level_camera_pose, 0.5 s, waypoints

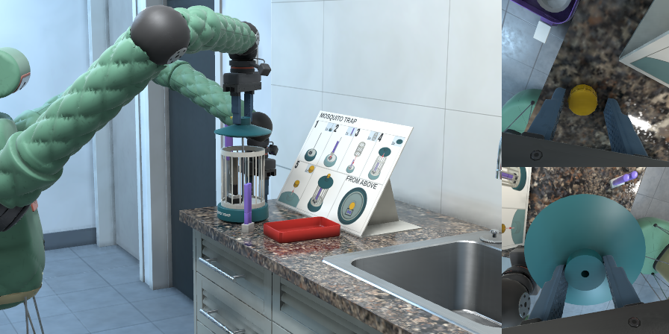R -22 252 2066, 0 100 0, -56 0 -83, 41. L 18 505 2223, 0 100 0, 67 0 -74, 46. Base. Camera 524, 0 18 98, 100 0 0
R494563767500600500444500417041 L504626806500600500567500426046 B500500500

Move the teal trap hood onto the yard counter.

R502563741500600500444500417031 L504607802500600500572500430046
